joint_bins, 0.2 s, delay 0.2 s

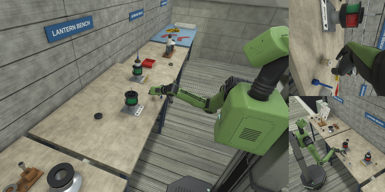R joints 4 35 115 -66 -23, 529 -410 66, 26 -73 -63, 94 34 0, 20, tips 15 22 124, 16 72 125, 6 44 74, -10 40 66. Torso joints 692. Base. Camera 295 577 778, 24 -77 -59, -94 -34 5

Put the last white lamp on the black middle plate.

126 127 126 132 127 58 128 128 128 128 128 128 128 128 128 128 128 128 128 128 128 128
